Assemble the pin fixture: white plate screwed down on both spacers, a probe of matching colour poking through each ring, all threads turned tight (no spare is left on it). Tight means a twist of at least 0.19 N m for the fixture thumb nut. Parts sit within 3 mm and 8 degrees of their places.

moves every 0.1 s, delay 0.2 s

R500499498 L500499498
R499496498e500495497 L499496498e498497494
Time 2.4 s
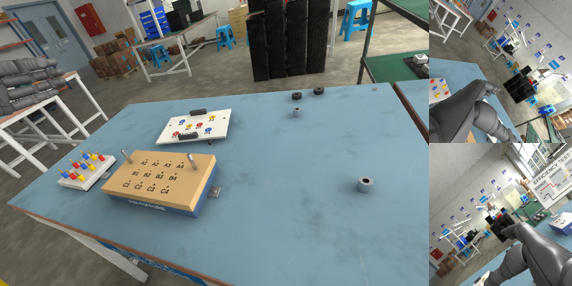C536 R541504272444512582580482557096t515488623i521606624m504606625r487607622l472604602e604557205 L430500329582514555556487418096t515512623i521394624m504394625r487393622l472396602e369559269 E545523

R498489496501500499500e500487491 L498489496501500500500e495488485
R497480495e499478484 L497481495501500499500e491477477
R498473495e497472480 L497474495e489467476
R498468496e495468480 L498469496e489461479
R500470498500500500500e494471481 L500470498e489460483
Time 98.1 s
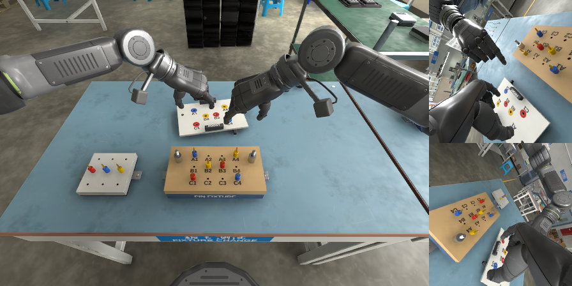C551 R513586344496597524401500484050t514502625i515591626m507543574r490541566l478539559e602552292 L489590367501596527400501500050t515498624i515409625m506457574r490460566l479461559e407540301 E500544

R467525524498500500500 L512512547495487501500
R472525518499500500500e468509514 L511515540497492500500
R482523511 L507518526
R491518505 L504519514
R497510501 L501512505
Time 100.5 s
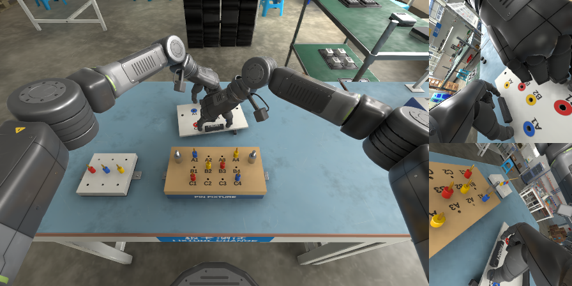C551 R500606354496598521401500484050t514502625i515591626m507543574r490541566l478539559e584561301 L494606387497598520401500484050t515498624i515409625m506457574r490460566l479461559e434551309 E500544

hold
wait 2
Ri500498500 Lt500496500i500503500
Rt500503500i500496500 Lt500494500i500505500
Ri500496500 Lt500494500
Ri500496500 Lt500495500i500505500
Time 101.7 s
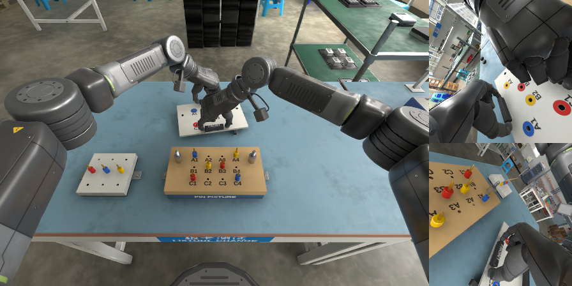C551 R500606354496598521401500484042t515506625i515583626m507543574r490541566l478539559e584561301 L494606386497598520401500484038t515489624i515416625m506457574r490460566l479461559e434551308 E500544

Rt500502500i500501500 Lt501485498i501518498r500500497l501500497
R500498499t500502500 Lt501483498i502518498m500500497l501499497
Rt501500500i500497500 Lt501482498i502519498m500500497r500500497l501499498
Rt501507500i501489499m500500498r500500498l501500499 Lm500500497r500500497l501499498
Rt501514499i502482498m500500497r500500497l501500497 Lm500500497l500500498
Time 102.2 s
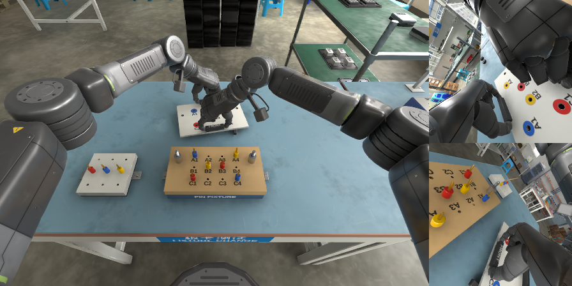C551 R500606354497598521401500484040t515508625i515582626m507543574r490541566l478539559e584561301 L494606386497598520401500484036t515488624i515418625m506457571r490459562l479460556e434551308 E500544

R500498498t501516498i502483497m500500497 L500497498t500482498m500500497r500500497l500500498
R500490495t501518498i502482497m500500497r500500497l501500497 L500490495
R500481490t501518498i501482497m500500497r500500497 L500481490m500500497r500499497l500499498
R500473480500502500500m500500497l501500498 L501472480501502500500
R500470469500503500500m500500497r500500497l500500498 L503469469500503500500
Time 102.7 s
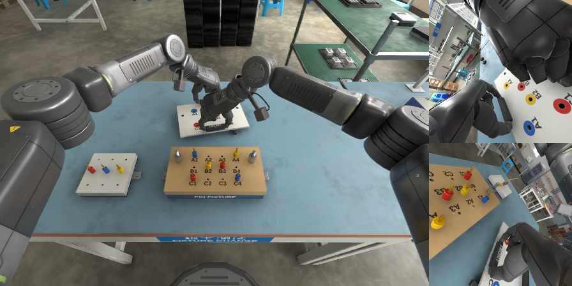C551 R500602351497598521401500484037t515509624i515578625m507544569r490541561l479539555e585559300 L494602384497598520401500484036t516488624i515418626m506457565r490459558l478459553e431549308 E500544

R500469461500504500500e520482494 L504469462500504500500m500499498r500499499l500499498e471477492
R500470458500504500500m500500497r500501497l500500498e519481493 L505471459500504500500e473476492
R501472458500504500500e517482493 L505472458500504500500
R501473458500504500500m500500497l500501498e515484493 L505473458499504500500m500499499r499499499
R501473459500504500500m500501498r499501498e512484494 L504472459499504500500
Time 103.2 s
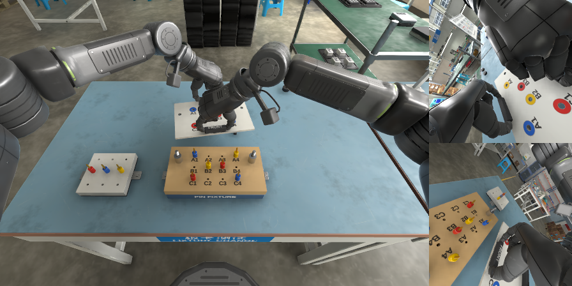C551 R500590335498598521401500490037t515509624i515578625m507544565r490541558l479539553e594551297 L496590368498598521401500489036t516488624i515418626m506456563r490458557l478458551e417538305 E500544

R500473459499504500500e511483494 L504472459500504500500
R500473459499504500500 L504472459500504500500
R500473458499504499500m500501499r500501499l500501499 L505473458500504500500
R501474457500504499500 L505474457499505500500
R500477459500504500500 L505477459499505500500
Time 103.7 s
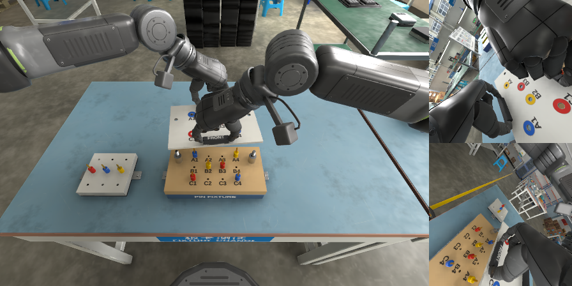C551 R500577314499598521400500497038t515509624i515578625m507545563r490542556l478541551e599543294 L498576347499598521400500496036t516488624i515418626m506455563r490457556l478458551e408528300 E500544

R500486464500504500500 L504486464499504500500e492487492
R500497471499503500500 L503498471500503500500
R500508479 L502508479500502500500
R501516486 L501515485
R500519491 L501519491
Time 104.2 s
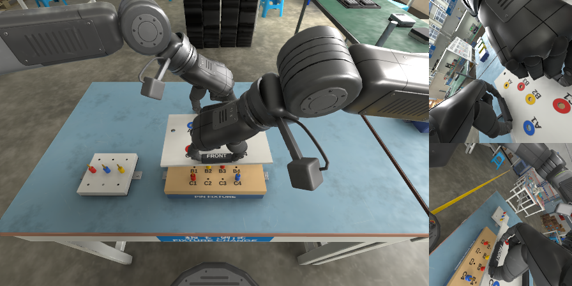C551 R500574301500598521400500502038t515509624i515578625m507545563r490543556l478541551e600539294 L500574334501598521400500501036t516488624i515418626m506455563r490457556l478458551e404524297 E500544

R500520494 L501521494
R500520496e502509500 L500520496
R501518498 L500517498
R500510499 L500510499
R500503499
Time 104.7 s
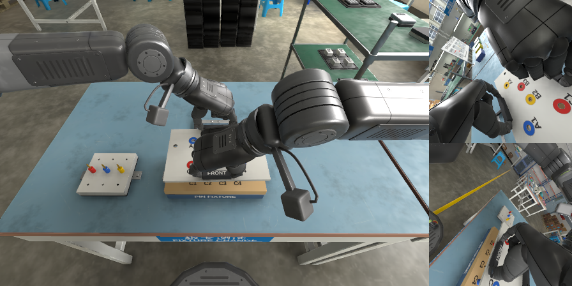C551 R500583298500598520400500502038t515509624i515578625m507545563r490543556l478541551e601543293 L500583331501598521400500501036t516488624i515418626m506455563r490457556l478458551e403528297 E500544

hold
hold
R499501498501502500500 L499501498500502501500
R497504499501503500500 L499503499501503501500
R497506499 L499505499
R499506500 L500506499t498483497e501502501
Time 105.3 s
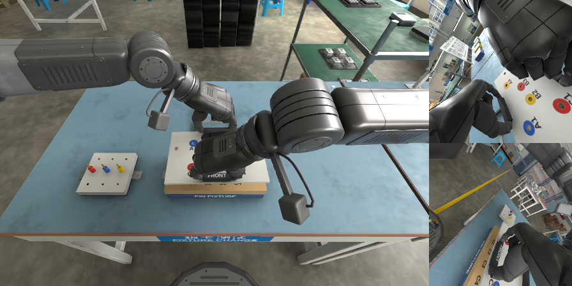C551 R500585298500598521400500503038t515509624i515578625m507545563r490543556l478541551e601544294 L500585331500598521400500503036t516488625i515418626m506455563r490457556l478458551e404529297 E500544

R500506499 L500507499e502500501
R501506499 L500506498
R500504499 L500503499
R500501499
hold
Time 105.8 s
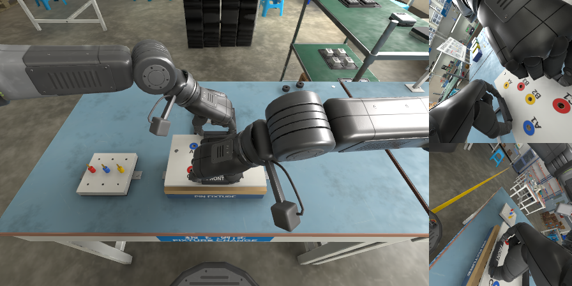C551 R499589298501598521400500504038t515509624i515578625m507545563r490543556l478541551e600547294 L500588331501598521400500504036t515487624i515418626m506455563r490457556l478458551e404530298 E500544

hold
R500501498 L500501498
R500504499 L500504498
R500506499 L499506499
R500505499 L499505499
R500503499
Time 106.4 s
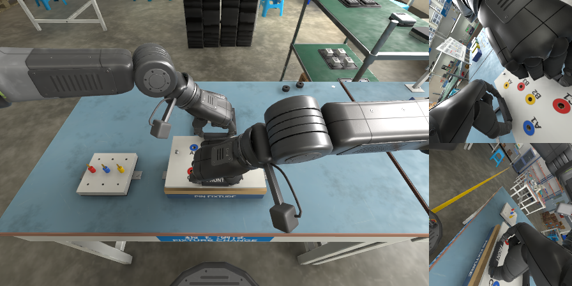C551 R499591298501598521400500504038t515509624i515578625m507545563r490543556l478541551e600548294 L500590331501598521400500504036t515488624i515418626m506455563r490457556l478458551e404531298 E500544

L500500499
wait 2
Rt501509500i501491499 Lt499491499i501509499
Rt501500500i500499500 L500499499t500499500i500500501
Rt500499500i500501500 L500498499t500501500i500499500
R501497499t500499500i500501500 L500496499t500502500i500499500
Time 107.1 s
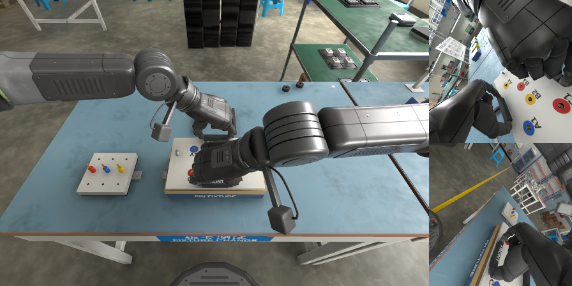C551 R499592298501598521400500504040t515508624i515580625m507545563r490543556l478541551e600548294 L500591331501598521400500504038t515488624i515416626m506455563r490457556l478458551e404531298 E500544

R500489499t500498500i500502500 L500490499t500502500i500499500
R501480501t500498500i500502500 L498483499t500503500i500498500
R506471509501501500500t500494500i500510500m500499504r500500503l500499503 L489475498t500508500i500493500m500501504r500500503l500501503
R513470519501503500500t500497500i500509500m500498507r500499504 L476472497m500502507r500501504
R520477532501509500500t500499500i500506500m500498507r500498507l501498506 L462474497502498500500t500504500i501496499m500502507r500502507l501502506e469492477
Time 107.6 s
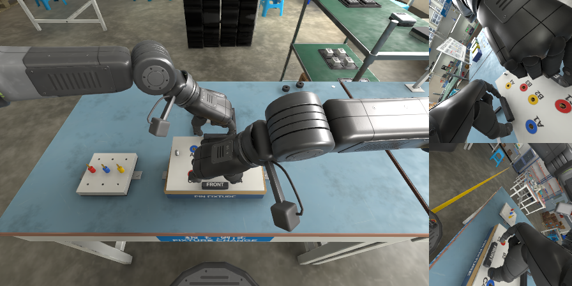C551 R500586299501598521400500504045t515505624i515584625m507545563r490542556l478541551e601545293 L499586331500598522400499504044t515493624i515413626m506455563r490457557l478458551e403529297 E500544

R524488539501515499500m500500506r500499504l501499503e517492487 L453481496504496500500i501500499m500500507l501501503e461494471
R528496546501517499500m500500505 L446487496505495500500i500501500r500499503l501502503e458499464
R530499548502517498500r500500502l500500502 L443489496505495501500m500500503r500500502l501501503
R531503547502515498500 L442491496504496501500m500500502r500500502
R528502543502514499500r500500502 L443490496504496501500l500500502
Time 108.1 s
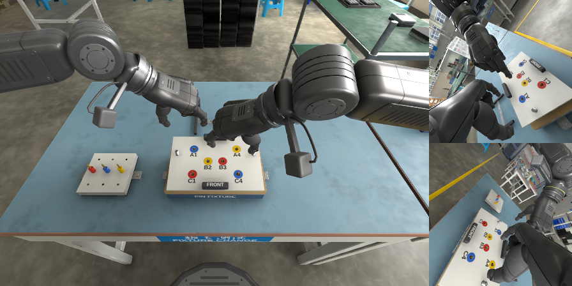C551 R512580318507597522403501526048t515503624i515590625m507543573r490541562l478539556e608542288 L476577330499596527400500498049t515497624i515410625m506456573r490459564l479461557e385528283 E500544

R522502534501511499500r500500502l501500502 L443490495504496500500r500501501
R515500523501508499500 L443490495505496501500r500501501e472511456
R508499511 L443490495504496501500e476511456
Rr500499501 L443489496505496501500e481512457
L443491496505496501500e483515458
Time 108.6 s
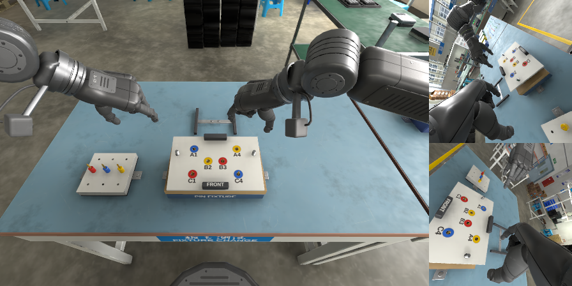C551 R522581333512597522409502541048t515503624i515590625m507543574r490541565l479539559e611543286 L449573329497594535400500492049t515497624i515410626m506456574r490460566l478461559e369535262 E500544

R500499499 L445492496505496501500e487514460
L448495496504496500500e489513464
L455500496503497500500
L469507498502498501500
L482511499
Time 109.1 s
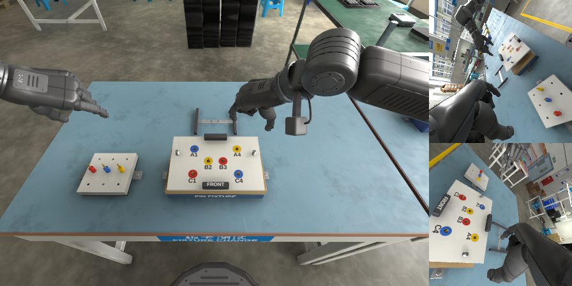C551 R522581334512597522409502541048t515503624i515590625m507543574r490540566l479539559e611543286 L421571328494591542401501485049t515497624i515410626m506456574r490460566l478461559e363541243 E500544

L494508499
L499502499
hold
hold
hold
hold
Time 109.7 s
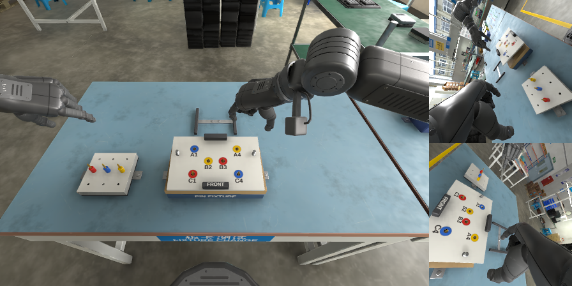C551 R522581334512597522409502541048t515503624i515590625m507543574r490540566l479539559e611543286 L418573328493591542401500485049t515497624i515410626m506456574r490460566l478461559e362543240 E500544

L503499499
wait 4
Lt500502500i501497500m500500504
Lt500506500i504492500m499495522
Lt500512500i506487500m499472544
Lt500513499i506491499m500446544
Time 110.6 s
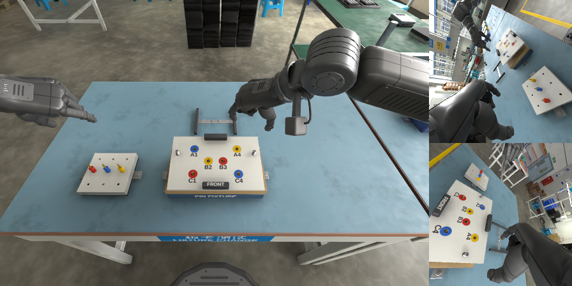C551 R522581334512597522409502541048t515503624i515590625m507543574r490540566l479539559e611543286 L418574328493591542401500485056t515501624i517404626m506455589r490460566l478461559e362543241 E500544

Li505492499m501448527
Lt500504499m502463507
Lm501484500
hold
hold
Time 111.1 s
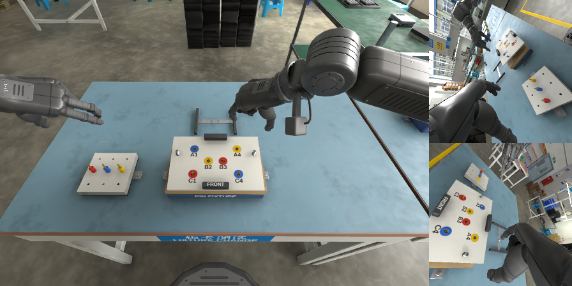C551 R522581334512597522409502541048t515503624i515590625m507543574r490540566l479539559e611543286 L418574328493591542401500485096t515512623i523394624m506395626r490460566l478461559e362543241 E500544

Rt500498500i501502500m499500504
Rt500494500i504508500m498505522
Rt500488499i506510500m498527543
Rt500487499i506510500m501552545
Ri503506500m502555528
Rt500496499i503505499m501535507
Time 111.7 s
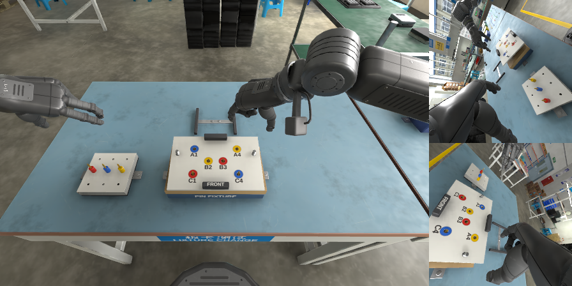C551 R522581334512597522409502541077t515492624i521601625m505567618r490540566l479539559e611543286 L418574328493591542401500485096t515512623i523394624m506394626r490460566l478461559e362543241 E500544

Rm500517499
Rm500507499
hold
hold
R505500507500503500500t500509501i500496501m500494500
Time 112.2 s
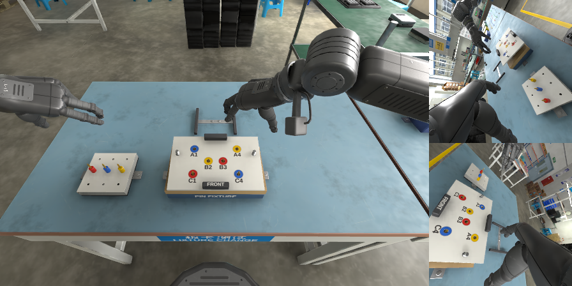C551 R522581334512597522409502541096t515488623i524606624m506606625r490540566l479539559e611543286 L418574328493591542401500485096t515512623i523394624m506394626r490460566l478461559e362543241 E500544

R511502516501505500500t500515501i500490501m500488500
R519505529501509500500t500516501i500488501m500487500
R525507538501512499500t500513500i500488500m500487500
R530508546501514499500t500513500i500489500m500488500e498501502
R531508549502515499500t500514500i500489500m500488500e497500503
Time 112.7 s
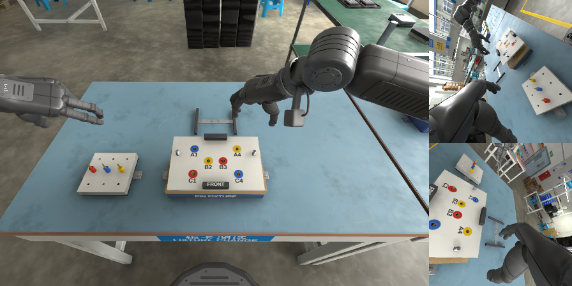C551 R530583345516596521415502552068t515507624i523591626m506590625r490540566l479539559e611544286 L418574328493591542401500485096t515512623i523394624m506394626r490460566l478461559e362543241 E500544

R533507551503516499500t500507500i500489500m500488500
R532508550502516499500t500504500i500490500m500495500
R533508551502516498500t500502500i500495500m500495500
R532508551502516498500t500499500i500499500m500499500
R532508551503516498500t501506499i500498499m500496499r500500499l500500499
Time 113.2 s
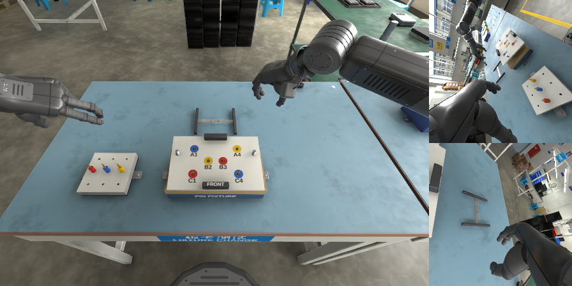C551 R546587370523596518432502573044t515518624i523577626m506577625r490540566l479539559e608546289 L418573328493591542401500485096t515512623i523394624m506394626r490460566l478461559e362543241 E500544

R532509551503516499500t501500500i500498500m500499500r500501500l500500501e479502516
R532509551502516499500t500506499i500495499m500497499r500500499l500500499e475501516
R532508550502516499500t500499501i500499501m500500501r500500501l500500501e470501519
R528507545503517498500i500501500
R524508539503517498500
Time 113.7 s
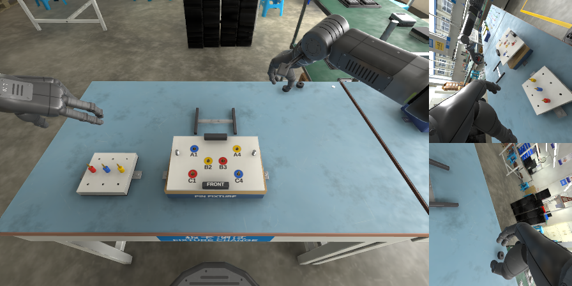C551 R561592394529595513453502589039t515520624i523574626m506575625r490540566l479539559e597547296 L418573328493591542401500485096t515512623i523394624m506394626r490460566l478461559e362542240 E500544

R520510535503513499500t500499500i500501500
R519514531502508500500
R515518522
R509518512
R503512504
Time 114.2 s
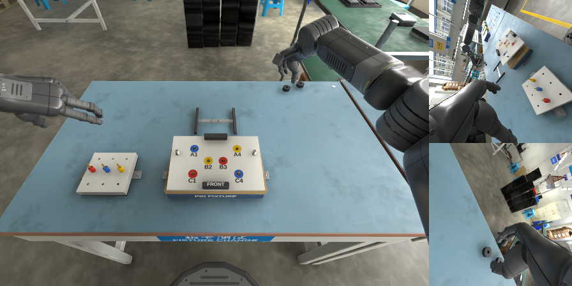C551 R570598408532594511468500595041t515519625i523575626m506575626r490540566l479539560e580550304 L418573328493591542401500485096t515512623i523394624m506394626r490460566l478461559e362543240 E500544

hold
hold
hold
R502507499
R503514500 L501499500
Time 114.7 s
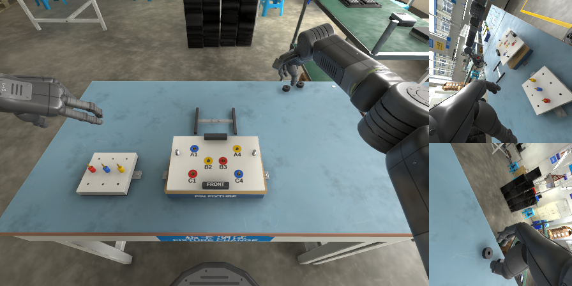C551 R571601409532594511468500595041t515519624i523575626m506575626r490540566l479539560e578551305 L418573328493591542401500485096t515512623i523394624m506394626r490460566l478461559e362543240 E500544

R503518500
R502516500500500500500
R501515499
R501512499
R501506499
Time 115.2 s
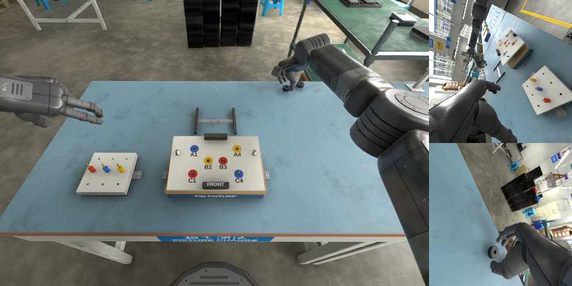C551 R572609410532594511468500595041t515519624i523575626m506575626r490540566l479539560e575555305 L418573328493591542401500485096t515512623i523394624m506394626r490460566l478461559e362542240 E500544

hold
hold
R501499498t500503500i500497500m500497500
Rt500505500i500494500m500495500
Rt500505500m500494500
Rt500505500i500494500m500494500
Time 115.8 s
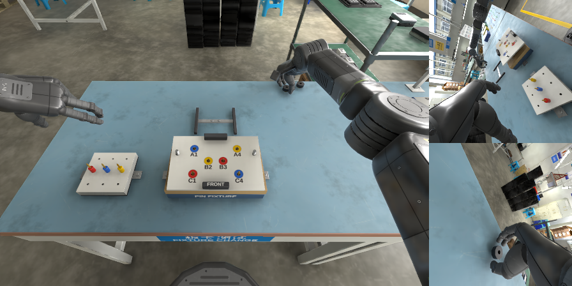C551 R572610410532594511468500595039t515520625i523574626m506574626r490540566l479539560e574556305 L418573328493591542401500485096t515512623i523394624m506394626r490460566l478461559e362542240 E500544

Rt500504500i500494500m500494500
Rt500504500i500494500m500494500
Rt500505500i500494500m500494500
Rt500501499i500498499m500499499
Rt500507498i500496498m500497498r500500499l500500499
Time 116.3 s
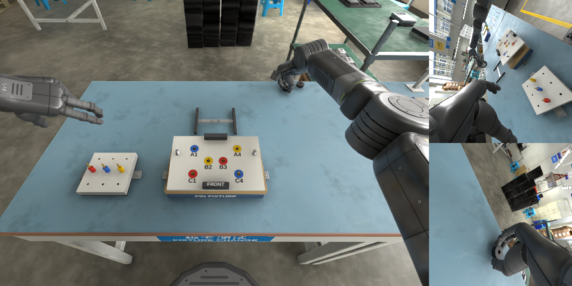C551 R572610410532594511468500595024t515526625i524565626m506565626r490540566l479539560e574556305 L418573328493591542401500485096t515512623i523394624m506394626r490460566l478461559e362542240 E500544

Rt501513496i499494498m500495497r500500497l501500497
R500498498t501516496i499493498m500494498
R499490497r500500497l501501497
R496481494i499492498r500500497l501500497
R487475486500499500500m499494498r500500497
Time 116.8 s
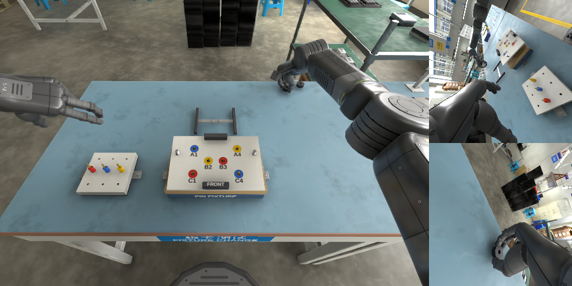C551 R572610409532594511468500595022t515527624i524565625m507564625r490540563l479539557e575556305 L418573328493591542401500485096t515512623i523394624m506394626r490460566l478461559e362542240 E500544

R479477478500497500500t502514497r500500497l500500498e530485491
R477483475500491500500
R479488475500484500500r500501497l500500498
R474491472500480500500
R467490466500479501500r500501498l500501498
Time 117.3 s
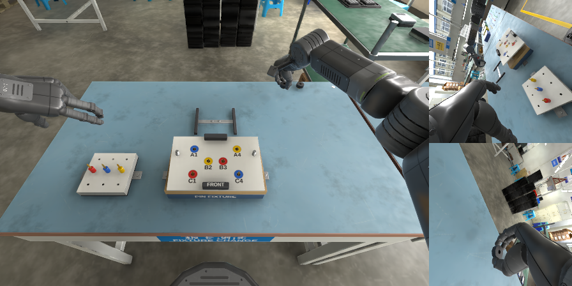C551 R563601401532594515458500591022t515527624i524565626m506564625r490540559l479540554e589551301 L418574328493591542401500485096t515512623i523394624m506394626r490460566l478461559e362543240 E500544

R461489460499479501500
R459488456499479500500r499501499
R457488455499479500500e514495492
R456487455500478501500t503514496r499501499l500501499e511494494
R456488455500478501500
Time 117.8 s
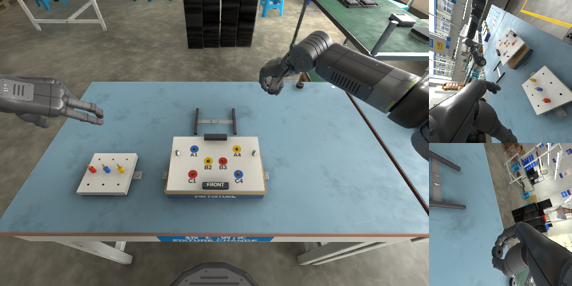C551 R546597386526594524432500573022t515528624i524565626m506564625r490541557l479541552e599550295 L418574328493591542401500485096t515512623i523394624m506394626r490460566l478461559e362543241 E500544

R456487455499478500500
R457487456499479500500r500501499
R456487456499479500500
R457488456500479501500
R457488456500479501500e492495505
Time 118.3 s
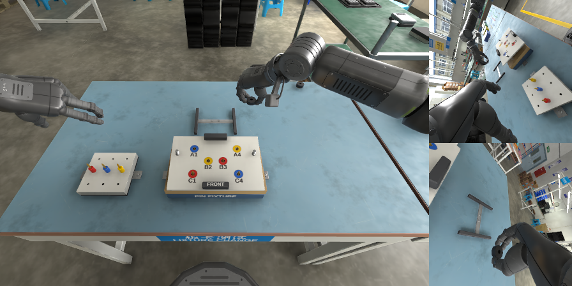C551 R522591363515594531409500542022t516528624i524565626m506564625r490542556l478542551e601548294 L418573328493591542401500485096t515512623i523394624m506394626r490460566l478461559e362542241 E500544

R458488457500479500500t501512497e489494507
R458487457499479500500t501511497i499493498m500496498e485494509
R458488457499478500500t501509498e483496510
R458487457499478501500t501510497
R461489459500479500500t501510498i499494498m500497499
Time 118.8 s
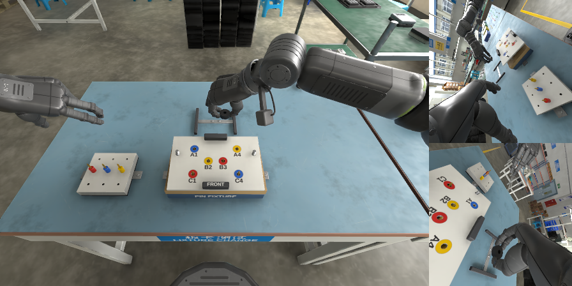C551 R501585343503594534400500508022t516527624i524565626m506564625r490543556l478542551e595546297 L418574328493591542401500485096t515512623i523394624m506394626r490460566l478461559e362542241 E500544

R465490463500480500500
R473492471500480501500
R479495478499481501500
R480499478499487500500
R477503476500493500500
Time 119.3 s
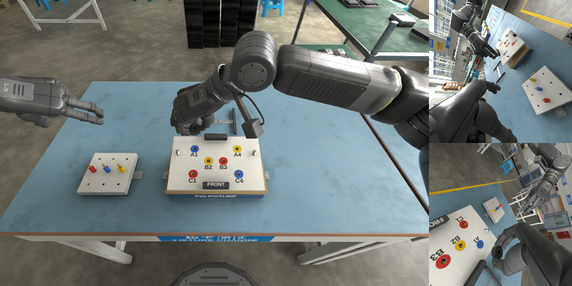C551 R485581328492594534403500477022t516527624i524565625m506564625r490543556l478542551e586546302 L419574328493591542401500485096t515512623i523394624m506394626r490460566l478461559e362542241 E500544

R481509479e485499505
R488513487
R496510494
R500504498
hold
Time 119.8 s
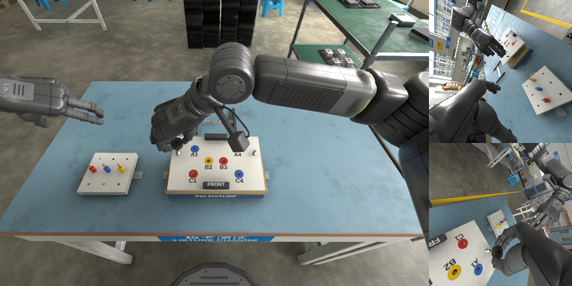C551 R476586320489594533405500468022t516527624i524565625m506564625r490543556l478542551e580547304 L419574328493591542401500485096t515512623i523394624m506394626r490460566l478461559e362542241 E500544

hold
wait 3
R502499500
hold
hold
hold
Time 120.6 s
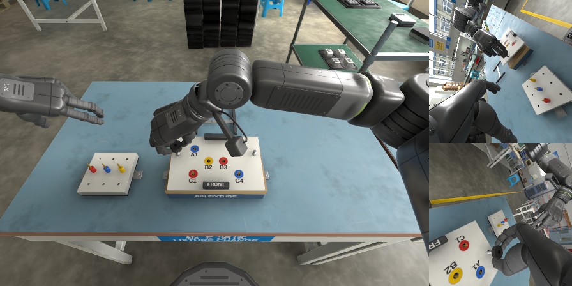C551 R477586320489594532405500468022t516527624i524565625m506564625r490543556l478542551e580547304 L419574328493591542401500485096t515512623i523394624m506394626r490460566l478461559e362542241 E500544

R501501498
R501503498
R501505498
R501505499
R501505499
R501505499
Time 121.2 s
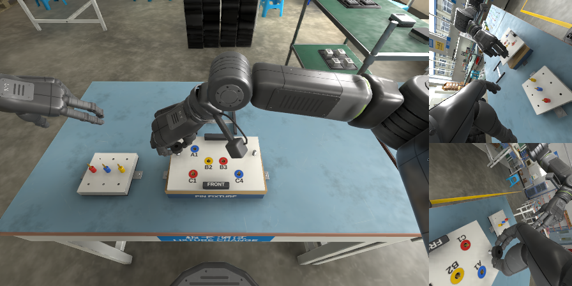C551 R477588320489594532405500468022t516527624i524565625m506564625r490543556l478542551e581549304 L419574328493591542401500485096t515512623i523394624m506394626r490460566l478461559e362542241 E500544

R501505499
R501504499
R500502499500505500500
R500500499500510500500
R500499498500515500500t501511497i499493499m501496499
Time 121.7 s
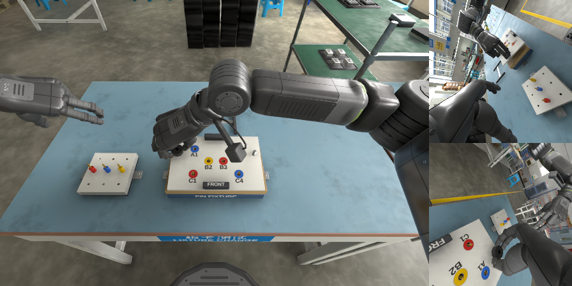C551 R477590320490594533405500470022t515527624i524565625m506564625r490543556l478542551e581550304 L419574328493591542401500485096t515512623i523394624m506394626r490460566l478461559e362542241 E500544

R500499498500518500500t502510497
R499499499500521500500
R499499499500521500500t503511497
R500499499501521500500t503513497
R500499498501521500500t503514496i498493497m499495498
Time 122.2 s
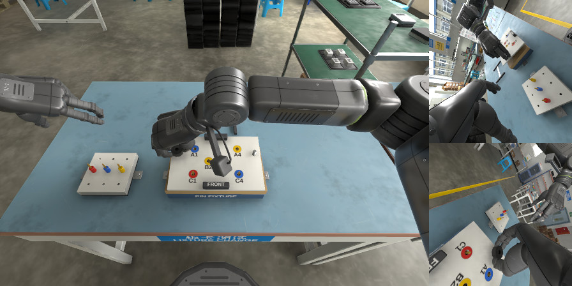C551 R476590320500594534400500499022t514527624i524564626m507564625r490543556l478542551e579548305 L419574328493591542401500485096t515512623i523394624m506394626r490460566l478461559e362542241 E500544

R500499498500521500500t503515496i498492497
R499500499500521500500e484495504
R499499499500521500500i499492498
R499499499500522500500
R499499499500521500500
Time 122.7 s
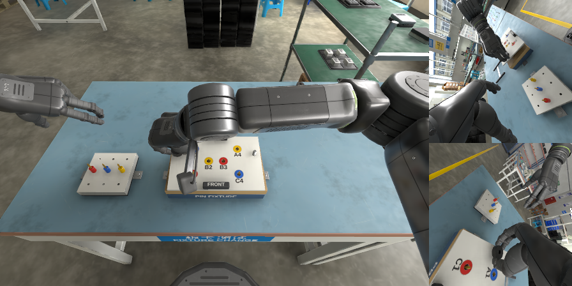C551 R476590320510594533405500530022t515527624i523565625m506564625r490543556l478542551e572546306 L419574328493591542401500485096t515512623i523394624m506394626r490460566l478461559e362542241 E500544

R499499499500521500500
R499499499500518500500
R500499499500514500500
R500499499500508500500
hold
